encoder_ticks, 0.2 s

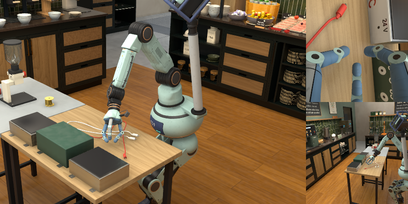R joints -16 22 120 -65 -30 96, 477 277 856, 43 63 -65, 90 -27 33, 30, tips 0 -23 147, 20 11 146, -20 11 147. Torso joints 166. Base. Camera 1229 1795 1796, -50 -77 -40, -85 53 4
1860,2296,3416,1309,1706,3136,30,0,-23,147,20,11,146,-20,11,147,166,0,0,2048

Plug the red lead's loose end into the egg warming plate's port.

1839,2320,3390,1214,1681,3174,30,0,-24,146,20,11,146,-20,11,147,166,0,0,2048
